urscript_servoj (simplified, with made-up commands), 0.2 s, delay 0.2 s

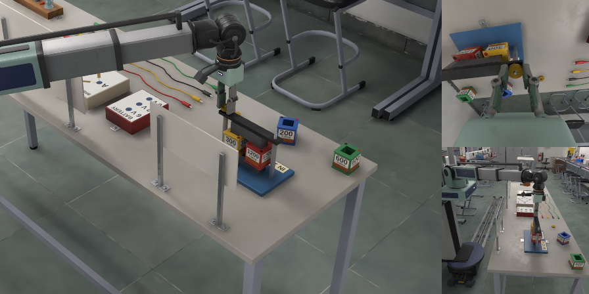R joints 31 95 160 164 0 -95 -26, 717 -406 166, 0 0 -100, 10 100 0, 27. Torso joints 690. Base. Camera -550 -1511 1260, 60 53 -59, 68 -73 4
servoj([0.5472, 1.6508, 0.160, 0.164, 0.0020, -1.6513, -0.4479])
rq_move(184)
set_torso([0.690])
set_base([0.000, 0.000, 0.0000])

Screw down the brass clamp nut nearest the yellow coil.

servoj([0.5474, 1.6508, 0.160, 0.164, 0.0012, -1.6493, 0.6384])
rq_move(255)
